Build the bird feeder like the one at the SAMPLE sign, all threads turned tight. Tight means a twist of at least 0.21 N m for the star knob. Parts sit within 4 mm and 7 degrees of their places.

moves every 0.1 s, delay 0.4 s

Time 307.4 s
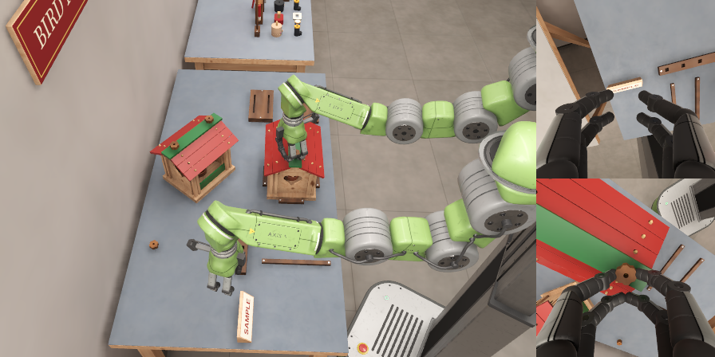C551 R516755482500600500541500409020t518483647i518519646m482505642r482493642e591703465 L473750373500600500531500595034t518525646i518475647m482475647r482525647e551695370

R508499507500558500500i500483494m500496498
R509500506500557500500
R510499504500557500500
R510499502500557500500
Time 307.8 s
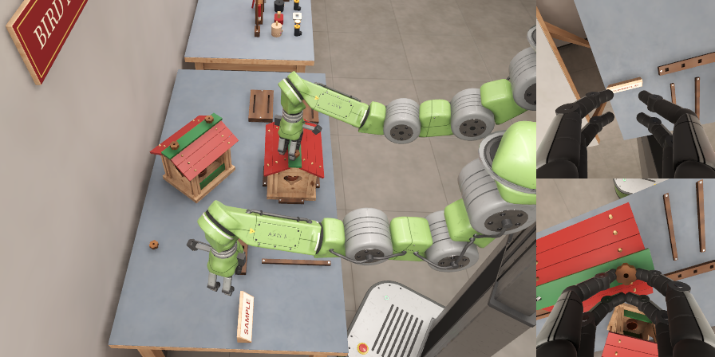C551 R516755486500600500457500409020t518483647i518519646m482505642r482493642e591705467 L473750373500600500531500595034t518525646i518475647m482475647r482525647e551695370

R510500500500557500500i500482493r500505498
R510500498500557500500
R509499496500557500500
R508500495500557500500t500513495i500481493m500494497
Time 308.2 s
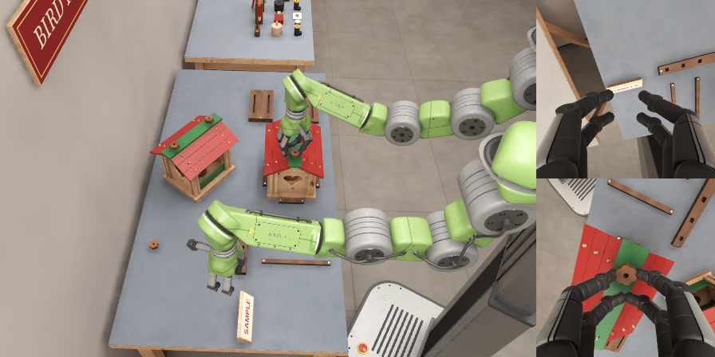C551 R520755488500600500403500474020t518483647i518520646m482505643r482493642e593708468 L473750373500600500531500595034t518525646i518475647m482475647r482525647e551695370

R507500495500553500500
R505499496500534500500
hold
hold
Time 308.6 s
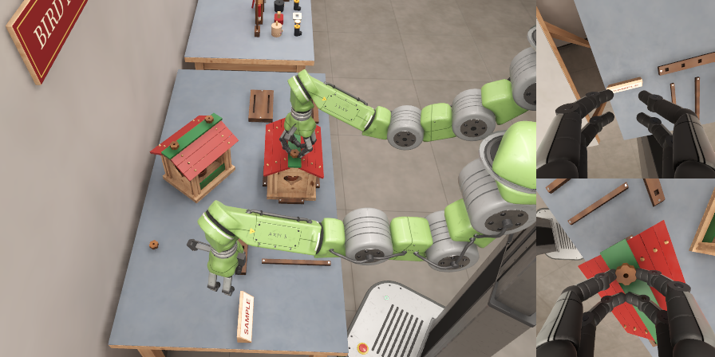C551 R523755487500600500417500556020t518483647i518519646m482506643r482493642e596712468 L474750373500600500531500595034t518525646i518475647m482475647r482525647e551695370

hold
R502499501500499500500t500507498i500490497m500497499r500503499
R502499501500498500500t499500500i500499500m500499500r500501500
R501500501500496500500t500499500i500501500m500501500r500499500
